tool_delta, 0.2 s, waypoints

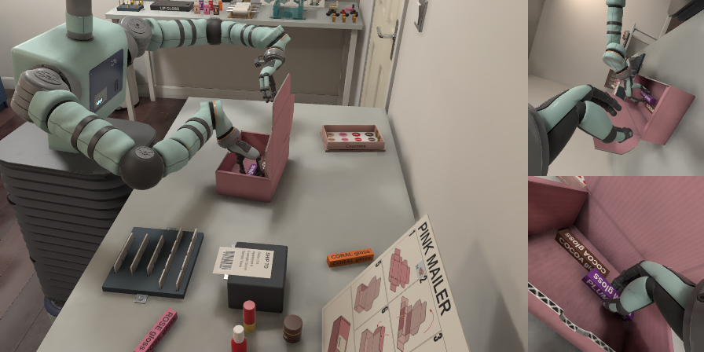R -32 700 1029, 0 100 0, 97 0 -25, 16, tips 13 25 105, 18 54 106, 3 54 106. L 29 555 1225, 20 87 -45, 39 34 85, 34, tips 13 -16 105, 18 -63 106, 4 -62 106. Base. Camera 726, 1 56 83, 100 -1 0

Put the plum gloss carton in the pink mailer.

R500501506500500500486t500506498i499496498m500497498 L500500500500500500501t501501500i500501500m500501500 B500501500
